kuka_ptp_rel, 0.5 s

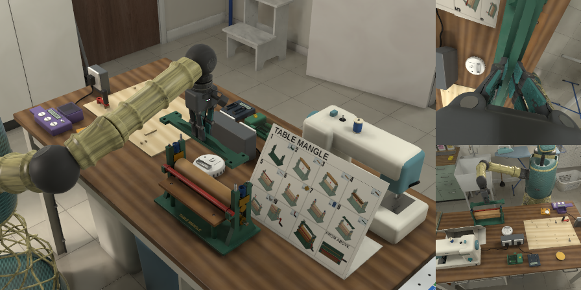R joints 132 51 66 82 -65 -103 -84, 766 -410 311, -1 2 -100, -92 -39 0, 14. Torso joints 446. Base. Camera 370 -1718 1204, 26 78 -57, 94 -33 -1

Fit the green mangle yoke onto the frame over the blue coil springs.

PTP_REL {A1 -1.00, A2 2.06, A3 -1.59, A4 0.84, A5 -1.64, A6 1.79, A7 -1.91}
GRIP(0.0)
